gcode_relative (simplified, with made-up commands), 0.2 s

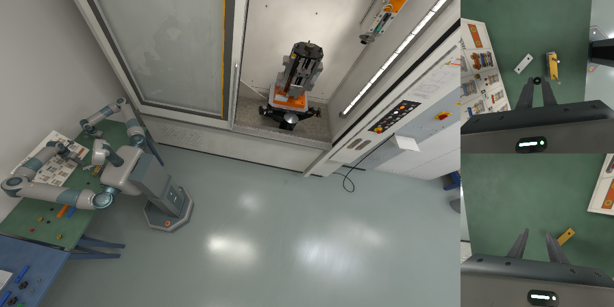R 581 -317 77, 0 0 -100, 100 -1 0, 46. L 566 -39 156, 0 0 -100, -100 0 0, 19. Base. Camera -731 395 1460, 5 -52 -85, -98 -18 5

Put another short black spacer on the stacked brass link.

T2 G91 G1 X-17.3 Y7.2 Z-0.2 A0.0 B0.0 C0.0 S9.6
